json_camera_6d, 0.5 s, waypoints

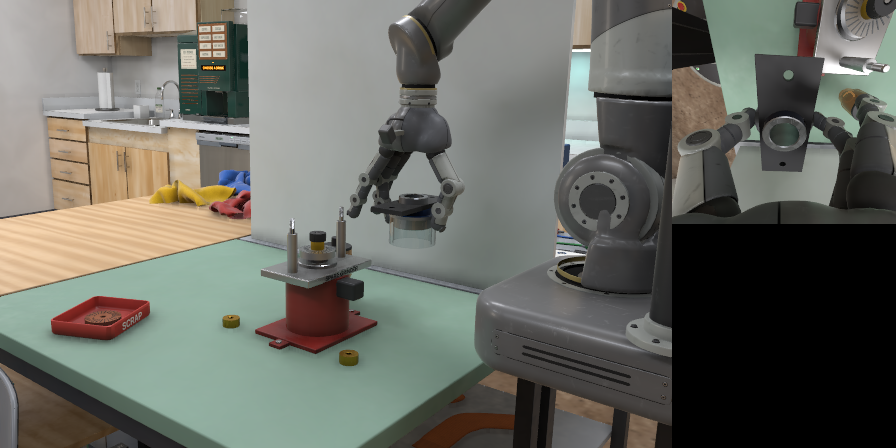R 128 -17 1129, -1 97 22, -78 -15 61, 70, tips 0 -48 176, 30 100 174, 0 46 178, -30 95 176. Camera 415, 1 -98 -22
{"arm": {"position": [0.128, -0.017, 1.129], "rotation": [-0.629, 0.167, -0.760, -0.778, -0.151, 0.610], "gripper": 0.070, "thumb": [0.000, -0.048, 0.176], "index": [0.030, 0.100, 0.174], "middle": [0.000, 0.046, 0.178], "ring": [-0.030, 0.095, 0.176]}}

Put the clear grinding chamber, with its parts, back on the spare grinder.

{"arm": {"position": [0.030, -0.126, 1.077], "rotation": [-0.628, 0.165, -0.760, -0.778, -0.145, 0.612], "gripper": 0.055, "thumb": [0.000, -0.022, 0.171], "index": [0.030, 0.101, 0.174], "middle": [0.000, 0.006, 0.167], "ring": [-0.030, 0.094, 0.177]}}
